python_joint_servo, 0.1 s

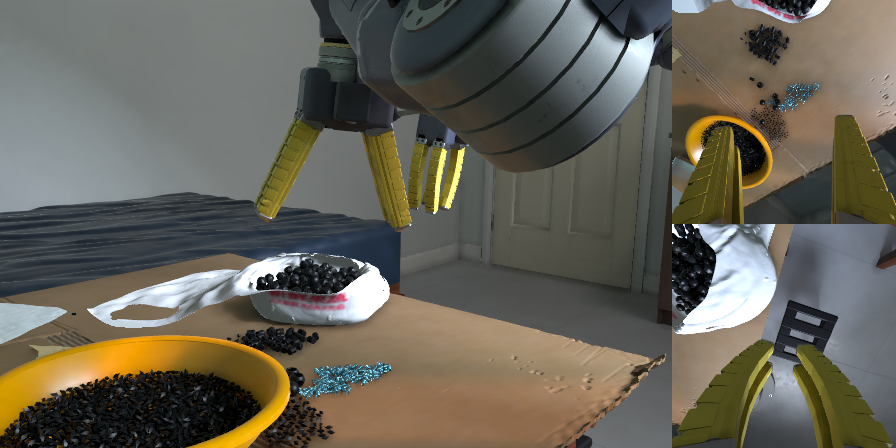R joints 47 33 -59 79 79 -94 63, 656 -256 147, 15 4 -99, 6 -100 -3, 28. L joints 34 19 -44 97 81 -134 50, 571 138 186, 11 4 -99, -70 -71 -11, 110. Camera 178 694 306, 56 -81 -18, -82 -57 0
right.servo_j([0.814, 0.570, -1.035, 1.384, 1.382, -1.642, 1.107])
right.gripper.move(0.028)
left.servo_j([0.602, 0.326, -0.764, 1.696, 1.419, -2.341, 0.867])
left.gripper.move(0.110)

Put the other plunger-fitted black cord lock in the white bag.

finish()
